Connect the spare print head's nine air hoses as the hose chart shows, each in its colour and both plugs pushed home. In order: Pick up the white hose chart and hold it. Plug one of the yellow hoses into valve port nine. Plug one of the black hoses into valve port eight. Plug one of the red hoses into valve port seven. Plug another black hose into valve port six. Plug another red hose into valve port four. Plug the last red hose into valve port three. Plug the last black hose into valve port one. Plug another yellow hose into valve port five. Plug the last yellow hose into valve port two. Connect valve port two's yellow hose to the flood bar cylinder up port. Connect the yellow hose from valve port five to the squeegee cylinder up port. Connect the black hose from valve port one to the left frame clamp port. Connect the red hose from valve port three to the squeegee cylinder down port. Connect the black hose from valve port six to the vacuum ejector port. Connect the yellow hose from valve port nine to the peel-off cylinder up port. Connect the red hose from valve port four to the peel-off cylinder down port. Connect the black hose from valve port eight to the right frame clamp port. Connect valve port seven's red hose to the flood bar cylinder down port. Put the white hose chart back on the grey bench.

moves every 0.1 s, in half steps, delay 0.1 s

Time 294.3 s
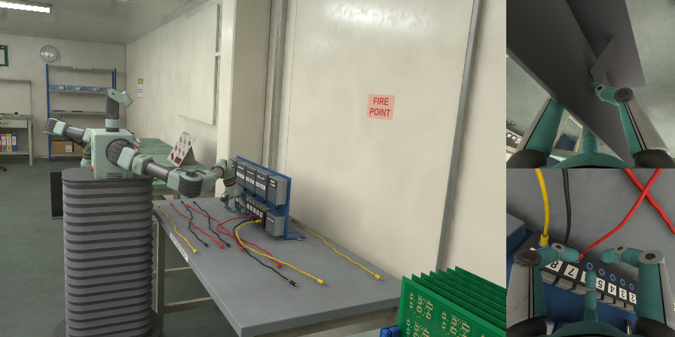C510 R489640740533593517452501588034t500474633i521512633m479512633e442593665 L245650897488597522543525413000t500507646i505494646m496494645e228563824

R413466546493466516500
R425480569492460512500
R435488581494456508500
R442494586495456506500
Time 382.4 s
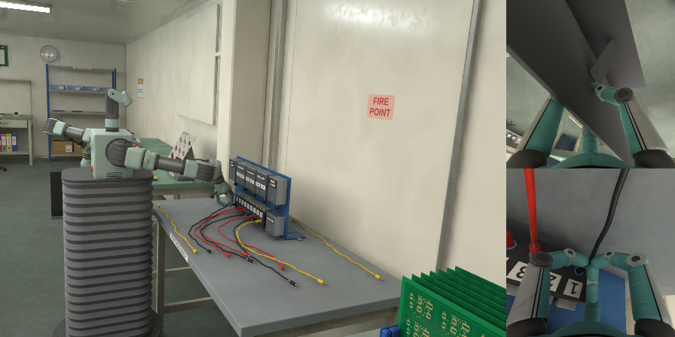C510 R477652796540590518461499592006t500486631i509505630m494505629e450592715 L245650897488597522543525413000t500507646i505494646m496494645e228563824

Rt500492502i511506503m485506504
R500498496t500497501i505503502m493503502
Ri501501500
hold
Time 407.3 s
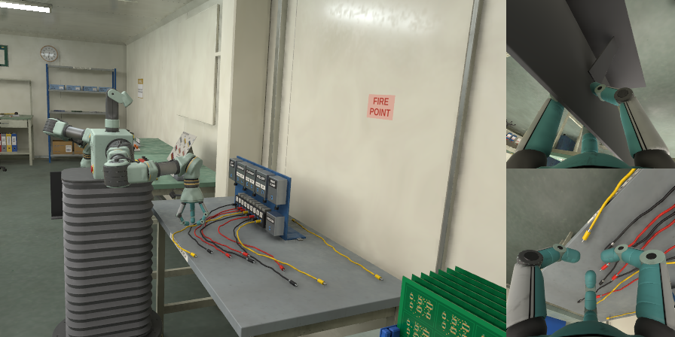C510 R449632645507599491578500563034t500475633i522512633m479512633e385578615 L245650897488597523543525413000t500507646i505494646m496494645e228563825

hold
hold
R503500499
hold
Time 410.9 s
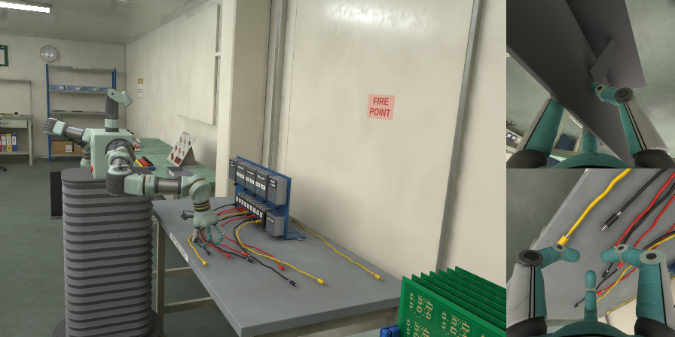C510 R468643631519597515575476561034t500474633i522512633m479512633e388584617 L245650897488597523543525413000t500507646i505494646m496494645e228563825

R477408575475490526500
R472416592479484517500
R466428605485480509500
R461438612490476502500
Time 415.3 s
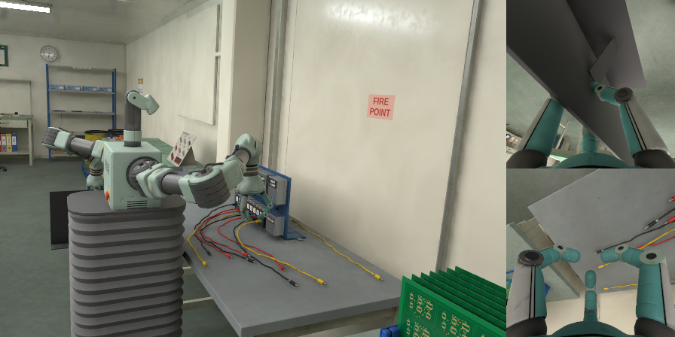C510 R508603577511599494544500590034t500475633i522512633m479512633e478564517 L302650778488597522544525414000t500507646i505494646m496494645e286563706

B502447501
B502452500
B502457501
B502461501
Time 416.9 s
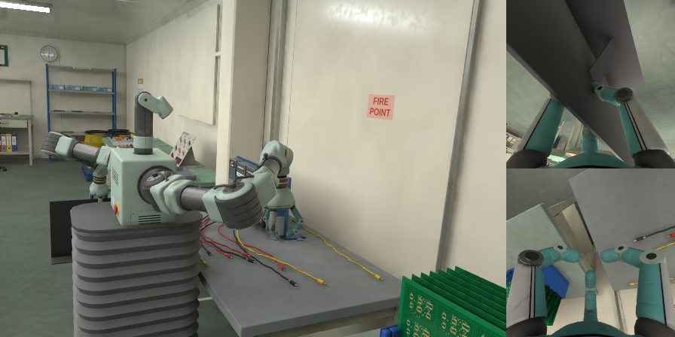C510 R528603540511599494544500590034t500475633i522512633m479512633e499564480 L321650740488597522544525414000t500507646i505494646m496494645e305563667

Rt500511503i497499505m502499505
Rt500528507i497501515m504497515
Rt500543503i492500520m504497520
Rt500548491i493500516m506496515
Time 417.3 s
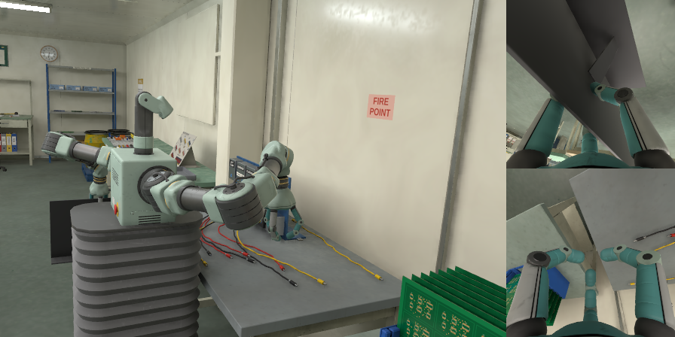C510 R528603540511599494544500590021t500493640i521513644m479512644e499564480 L321650740488597522544525414000t500507646i505494646m496494645e305563667

Rt500530491i492498507
Rm505497501 Li461526450m537526454
Rt500502499 Lm536526454
Rt500495503i496497496m504498496 Li462526451
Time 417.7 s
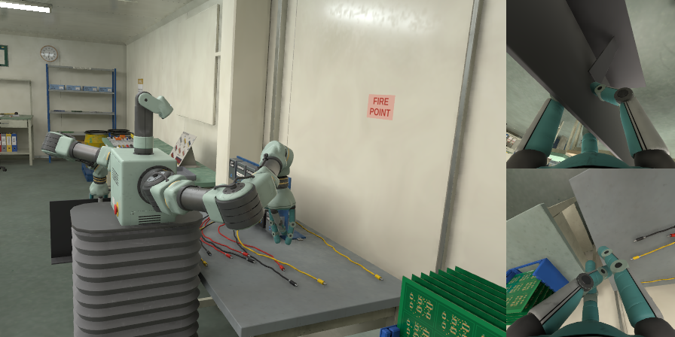C510 R528603540511599494544500590029t500531632i514513655m484509655e499564480 L321650740488597522544525414000t500507646i505494646m496494645e305563667

Rt500488508i496495483m507496483 Li463526451m535526454
Rt500476513i501497465m501500466
Rt500476511i507500459m496503460 Li464526451m534525454
Rt500483507i508504470m492506474 Li465526451m533525454
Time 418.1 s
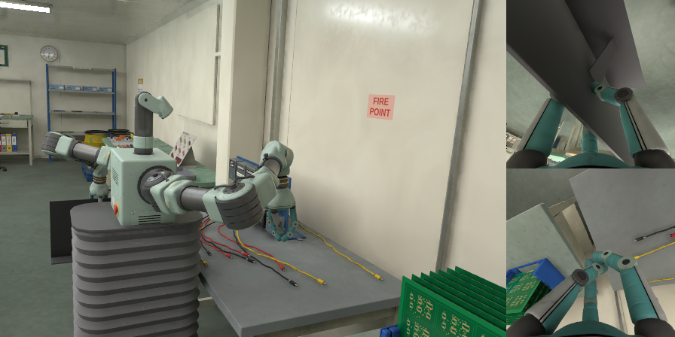C510 R528603540511599494544500590014t500521637i511505633m489504632e499564480 L321650740488597522544525414000t500507647i505494646m496494645e305563667

Rt500486507i501504485 Li466526451m532525454
Rt500493503i503502495m497503494
Li467526452m531525455
R503500499500498500500 Li466526453m532525456
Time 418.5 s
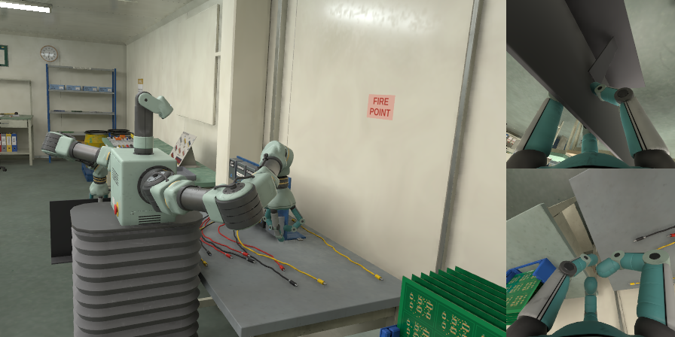C510 R528603540511599494544500590010t500504646i515509610m485509611e499564480 L321650740488597522544525414000t500507646i505494645m496494644e305563667

R513506510496488503500m499500499 Li465526453m533525456
R525512523493478505500 Li464526453m534525456
R535516534488466506500 Li463526453m535525456
R540518541486462507500
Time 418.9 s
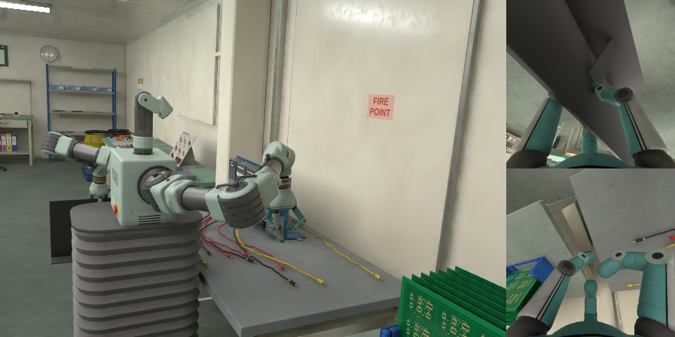C510 R529604542510599493538502592010t500500647i517509609m483510609e501563482 L321650740488597522544525414000t500507646i505494645m496494644e305563667

R542520547484458506500 Li462526453m536526456
R544522547484458506500
R542522547485458504500
R542522547486458502500 Li461527453m537526456
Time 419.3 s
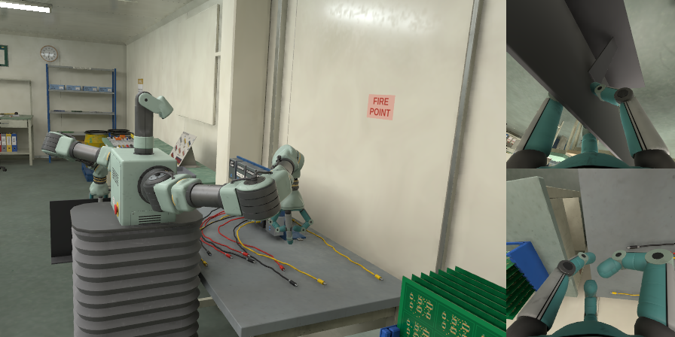C510 R537607550508599486515512598010t500500647i517509609m483509609e510562492 L321650740488597522544525414000t500507646i505494645m496493644e305563667

R543522545484458501500
R541522544484456501500 Li461527452
R541520544483458499500 Li460527451m538526455
R540520546484458497500
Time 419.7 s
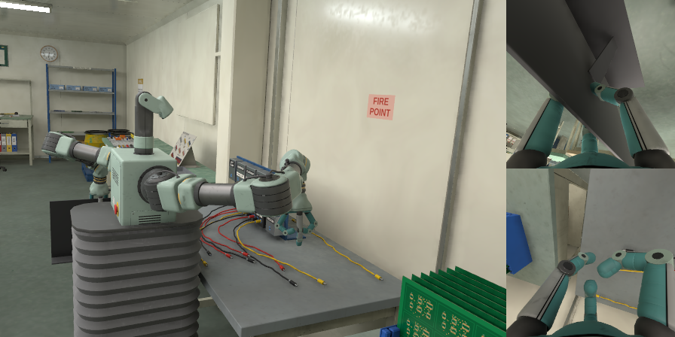C510 R544611558511597479490522597010t500500647i517509609m483510609e518563503 L321650740488597522544525414000t500507646i505494646m496494645e305563667

R540520546484458497500
R540522546484458497500 Lm538526454
R543522545485458495500
R541522544486458493500e522522555
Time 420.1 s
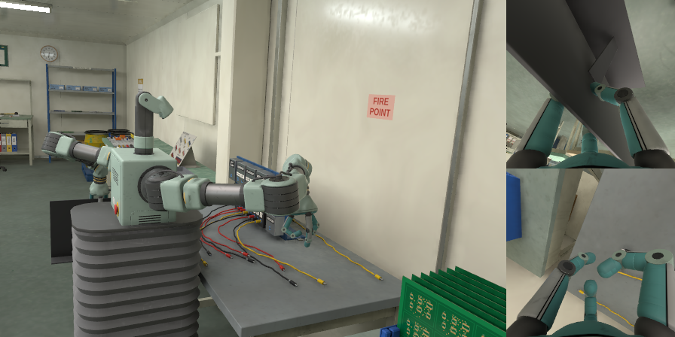C510 R551615566518594473467532589010t500500647i517509609m483510609e524566514 L321650740488597522544525414000t500507646i505494646m496494645e305563667

R541520544486458491500
R541520544485458490500
R540520546485458490500
R539522543487458490500
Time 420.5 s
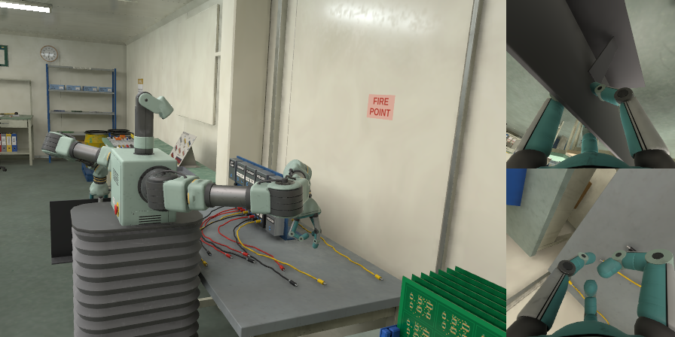C510 R559619575529591470447541574010t500500647i517509609m483509609e528570523 L321650740488597522544525414000t500507646i505494646m496494645e305563667

R539522543487458490500
R539522543488458488500
R541520544489458486500
R541520544491458487500
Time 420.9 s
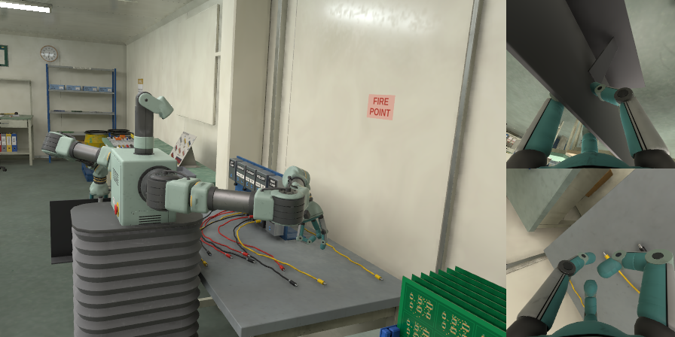C510 R566623583542586472434550555010t500500647i517509609m483509609e530578530 L321650740488597522544525414000t500507646i505494646m496494645e305563667

R539520543492458485500e497574530
R540522541492458485500
R540522541493458483500
R540522541493458483500
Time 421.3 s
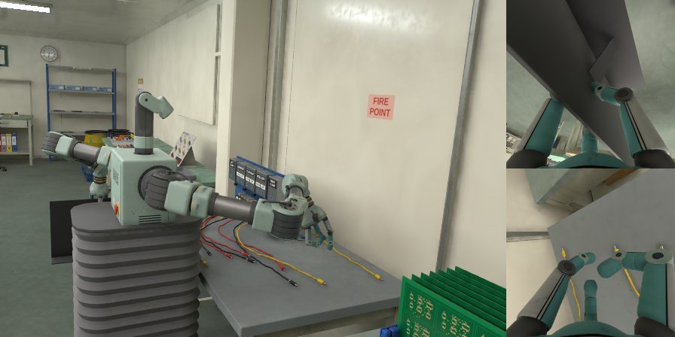C510 R575627592556580480426559532010t500500647i517509609m483509609e529593536 L321650740488597522544525414000t500507646i505494646m496494645e305563667

R539522543495458482500
R540520541495458482500e488554512
R542520542497458483500
R542522542498458481500
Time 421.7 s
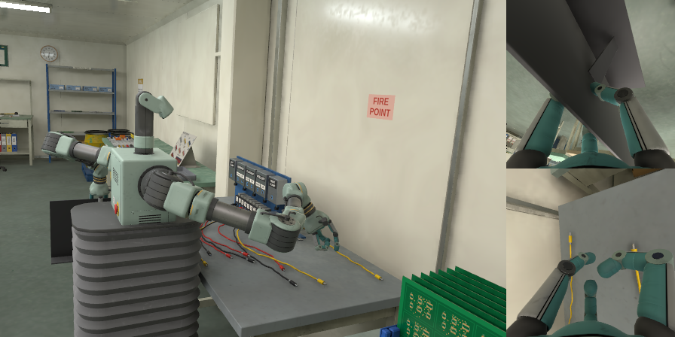C510 R582631601567574492427567511010t500500647i517509609m483509609e527602538 L321650740488597522544525414000t500507646i505494646m496494645e305563667

R542520542498458481500
R542522542501458480500
R544522543502458481500
R550526544502458481500
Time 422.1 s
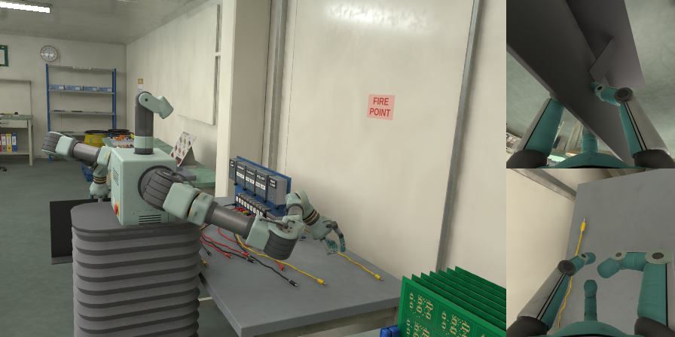C510 R589634608573568506432574495010t500500647i517509609m483509609e526604537 L321650740488597522544525414000t500507646i505494646m496494645e305563667

R561532549504458482500
R573540555503460484500
R588548557504466487500
R596552555504476491500
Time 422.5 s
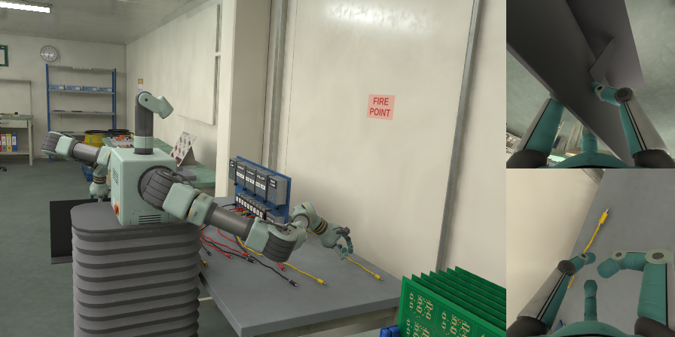C510 R601641619576559527444581480010t500500647i517509609m483509609e526607541 L321650740488597522544525414000t500507646i505494646m496494645e305563667

R595552547504486495500
R588548542504494497500
R572546530
R550548520
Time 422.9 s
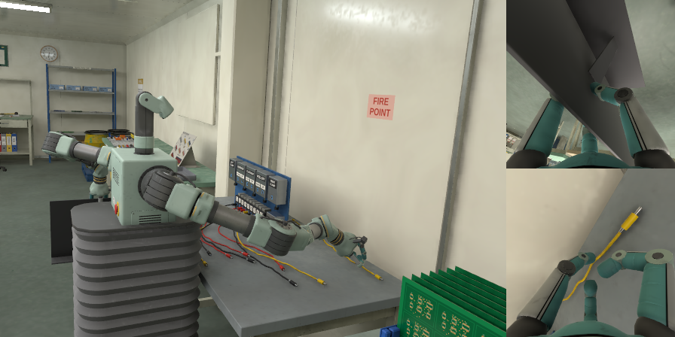C510 R616649627575557534449582476010t500500647i517509609m483509609e526606553 L321650740488597522544525414000t500507646i505494646m496494645e305563667

R530542508
R513538502
R504526495
hold
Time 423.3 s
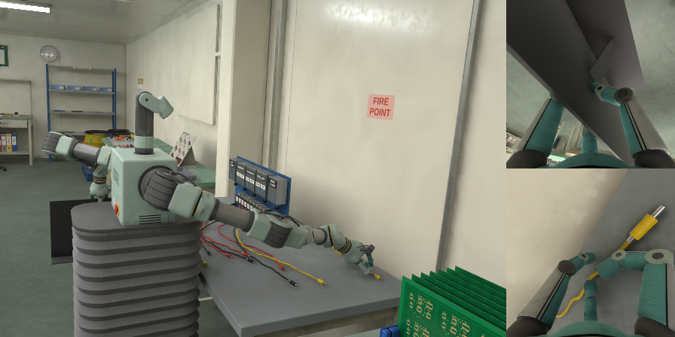C510 R622658630575556535449583476010t500500647i517509609m483509609e524607567 L321650740488597522544525414000t500507646i505494646m496494645e305563667

hold
hold
hold
hold
R497496496
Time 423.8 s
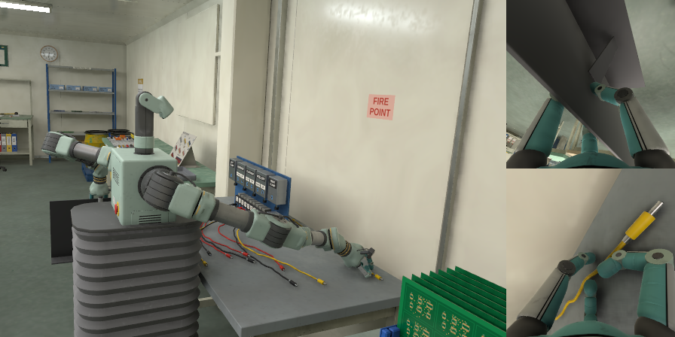C510 R622660630575556535449583477010t500500647i517509609m483509609e524608569 L321650740488597522544525414000t500507646i505494646m496494645e305563667

R497494496
hold
R497496496
hold
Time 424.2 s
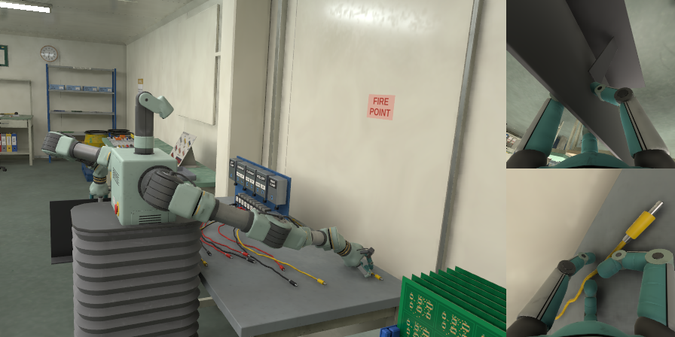C510 R622659630575556535449583477010t500500647i517509609m483509609e524608568 L321650740488597522544525414000t500507646i505494646m496494645e305563667

hold
R496498494
R483498481499500502500
R467496462497500505500
R452496446496500509500
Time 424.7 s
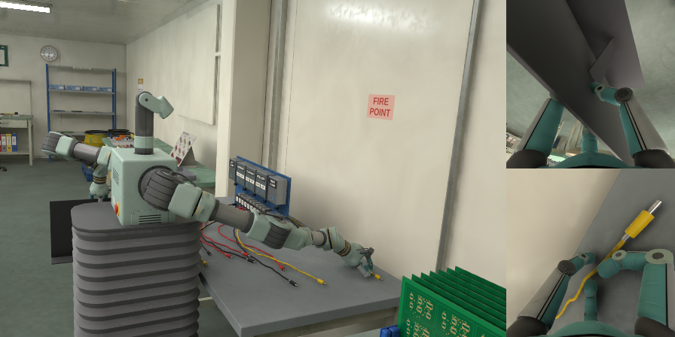C510 R621659630575556534449583476010t500500647i517509609m483509609e524608566 L321650740488597522544525414000t500507646i505494646m496494645e305563667

R446496441495500511500
R443496439495500511500
R442496441495500511500
R442498441497500512500
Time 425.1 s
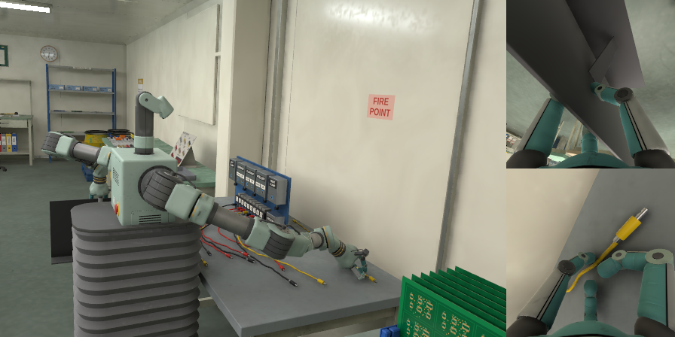C510 R613659620572561533444579474010t500500647i517509609m483509609e525610549 L321650740488597522544525414000t500507646i505494646m496494645e305563667

R444498440497498512500
R444498440496498513500
R444498440494500513500
R444496440494500513500
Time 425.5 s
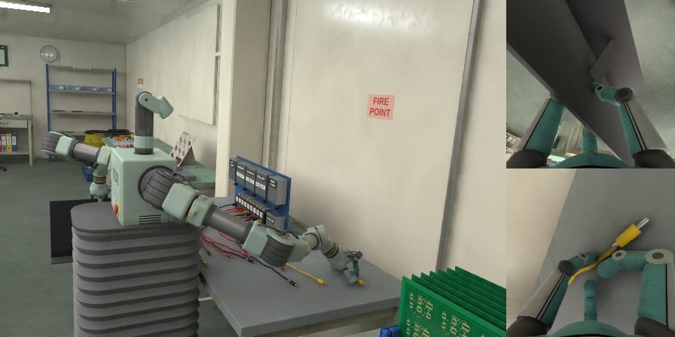C510 R603659611568567531439574472010t500500647i517509609m483509609e524609534 L321650740488597522544525414000t500507646i505494646m496494645e305563667

R444498440495500511500
R444498440495500511500
R446496441495500511500
R458488449497500512500
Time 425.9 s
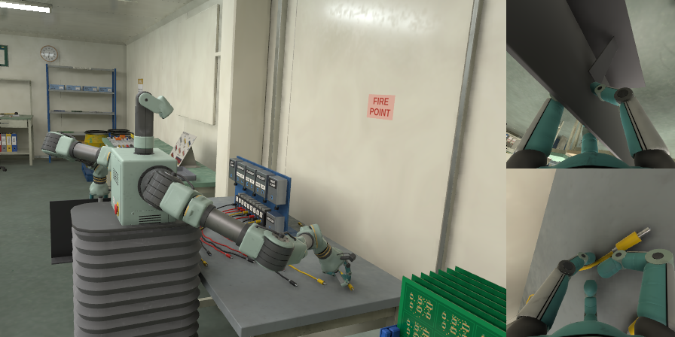C510 R593659601563572529435569470010t500500647i517509609m483509609e522607523 L321650740488597522544525414000t500507646i505494646m496494645e305563667

R472478460497502510500
R491468478497510510500
R503464495497522510500
R506466501497532512500
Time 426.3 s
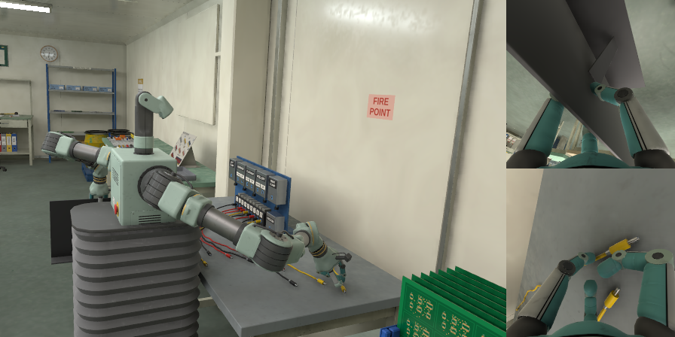C510 R587656594559576526430565470010t500500647i517509609m483509609e521604516 L321650740488597522544525414000t500507646i505494646m496494645e305563667

R504472502497540512500
R502476501498542513500
R498480499500544513500
R499482497501544512500
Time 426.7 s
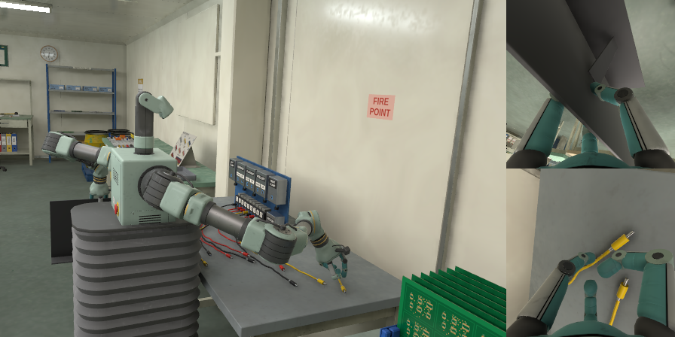C510 R588652594558581513421559484010t500500647i517509609m483509609e524601523 L321650740488597522544525414000t500507646i505494646m496494645e305563667

R498482499501544512500
R498482499501544512500
R498482499503542512500
R498480499505542513500
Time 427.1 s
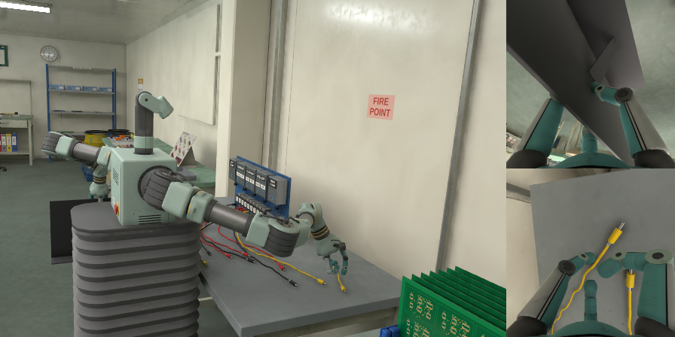C510 R588649594553585498416553507010t500500647i517509609m483509609e527599531 L321650740488597522544525414000t500507646i505494646m496494645e305563667

R499482497505544513500
R499480497506544512500
R499482497506544512500
R500480496506544510500
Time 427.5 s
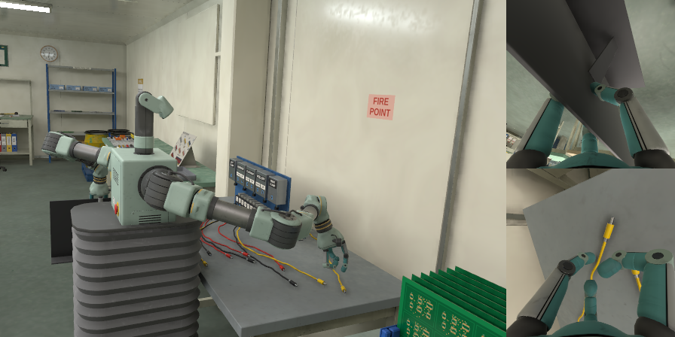C510 R587646594544589487417546533010t500500647i517509609m483509609e529595539 L321650740488597522544525414000t500507646i505494646m496494645e305563667

R499482497508544511500
R500482496509544509500
R499482497509542509500
R500482496509542509500
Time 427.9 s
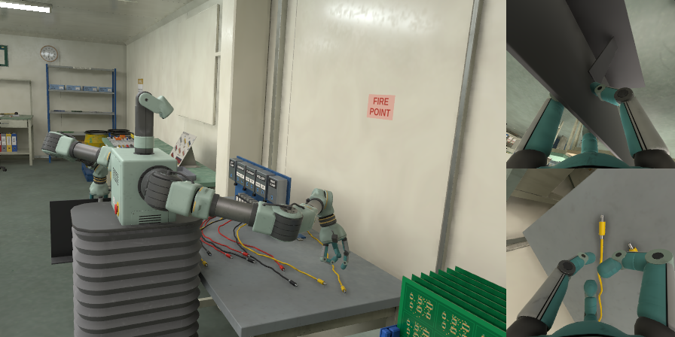C510 R587644594535592482425540553010t500500647i517509609m483509609e530592544 L321650740488597522544525414000t500507646i505494646m496494645e305563667

R499482497510542507500
R498482495510544507500
R498482495513544506500
R498482495513544506500
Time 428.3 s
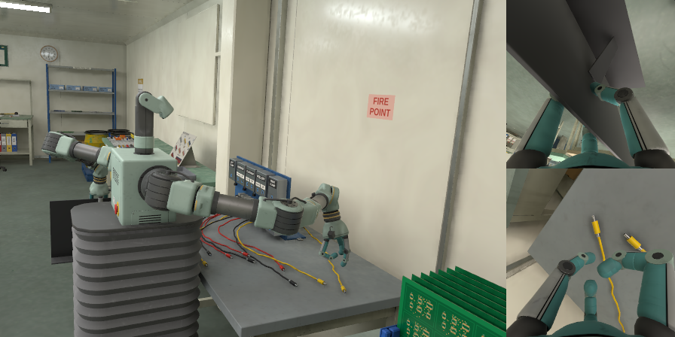C510 R587641593526594479439533572010t500500647i517509609m483509609e531589548 L321650740488597522544525414000t500507646i505494646m496494645e305563667

R498482495513544506500
R500482496512544503500
R498482495512544503500
R497482496513544502500
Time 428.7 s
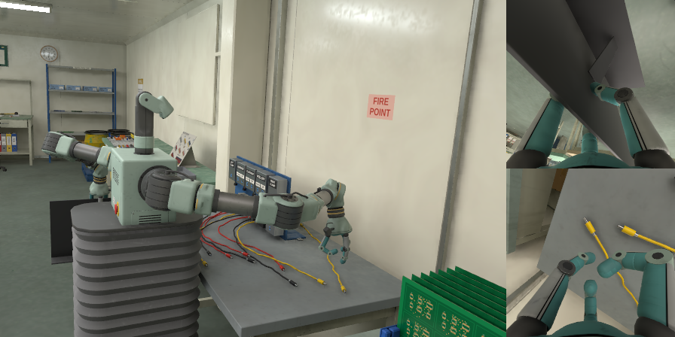C510 R586638593517597480463525589010t500500647i517509609m483509609e531585551 L321650740488597522544525414000t500507646i505494646m496494645e305563667

R497482496513544502500
R498482495513544500500
R498482495513544500500
R498482495514544498500
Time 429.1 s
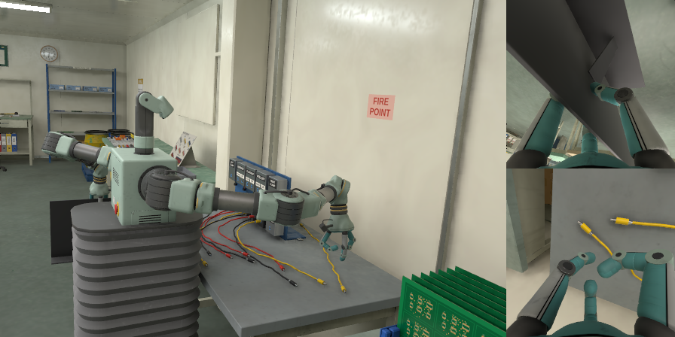C510 R586636593512598483484518597010t500500647i517509609m483509609e532583551 L321650740488597522544525414000t500507646i505494646m496494645e305563667

R498482495514544498500
R498482495512544497500
R496482494512544497500
R496482494511542496500
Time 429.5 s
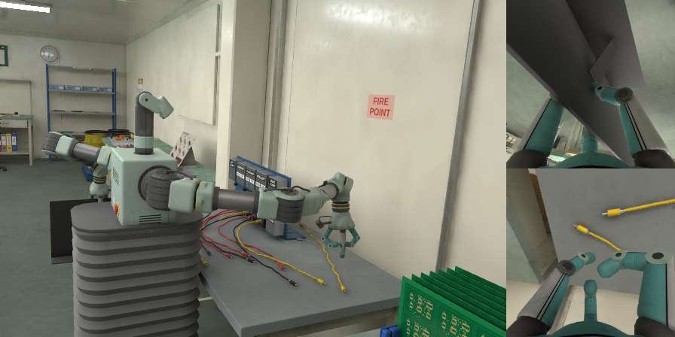C510 R586632593509599489514510599010t500500647i517509609m483509609e532580548 L321650740488597522544525414000t500507646i505494646m496494645e305563667

R496482494512542494500
R498484495512540494500
R498486495509536495500
R497490496506524496500
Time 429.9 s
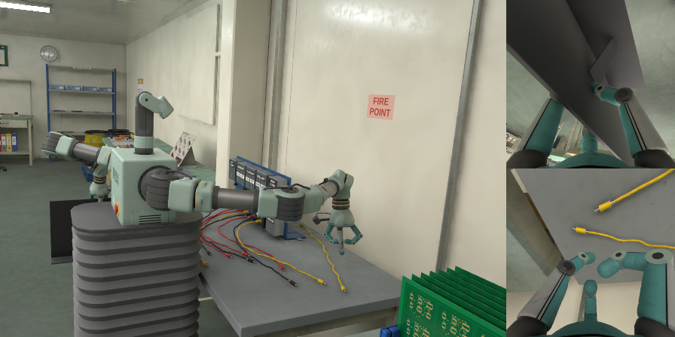C510 R585630593510599493538503592010t500500647i517509609m483509609e532578545 L321650740488597522544525414000t500507646i505494646m496494645e305563667

hold
hold
R500498496
hold
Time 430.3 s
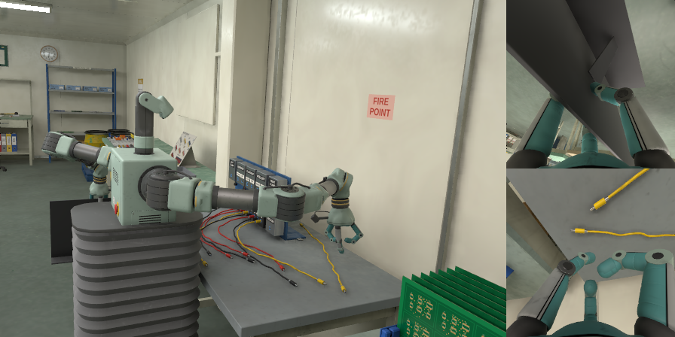C510 R585629593511599494545501589010t500500647i517509609m483509609e532578544 L321650740488597522544525414000t500507646i505494646m496494645e305563667

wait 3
R500500496
hold
hold
R500498496
hold
hold
Rt500496501i500501503m499500503
Rt500478507i508505521m492505521
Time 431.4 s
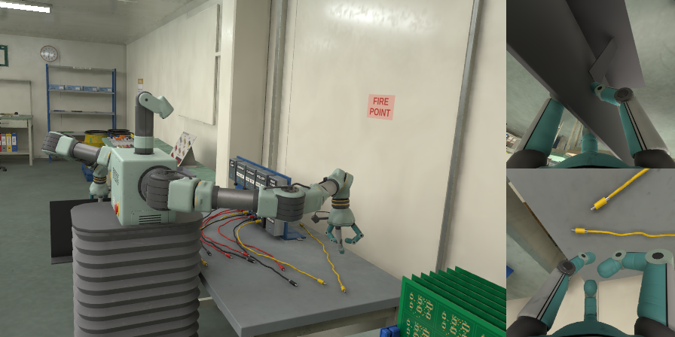C510 R585629593511599494545501589010t500500647i517509609m483509609e532578544 L321650740488597522544525414000t500507646i505494646m496494645e305563667

Rt500454508i529517537m471517537
Rt500436501i543525533m457525533
Rt500444494i545526516m455526516
Ri528516502
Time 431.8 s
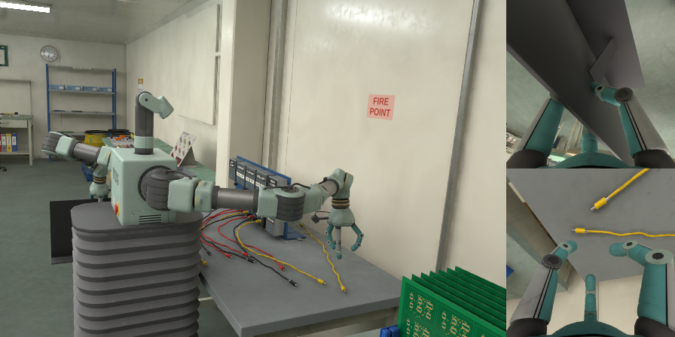C510 R585629592511599494545501589079t500455655i542524645m458524645e532578544 L321650740488597522544525414000t500507646i505494646m496494645e305563667

Rt500483494i513507498 Li461526451m537526454
Ri504502499 Lm536526454
Li462526451
Rt500508500i493496500m507496500
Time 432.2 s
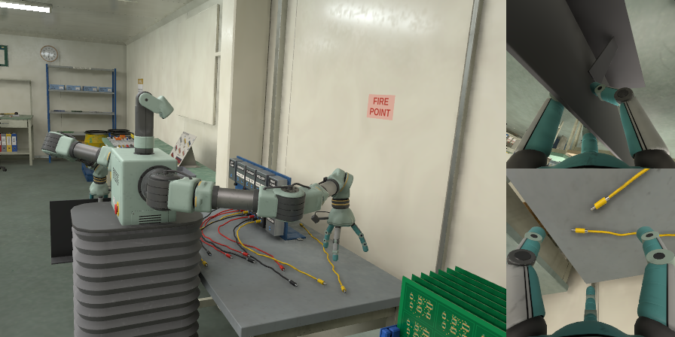C510 R585629592511599494545501589142t500419647i571541647m429541647e532578544 L321650740488597522544525414000t500507646i505494646m496494645e305563667

Rt500514500i490494500m510494500 Li461526451
Ri491495500m509495500
Rt500507499i491495499m509495499 Lm537526454
Rt500505500i491495500m509495500
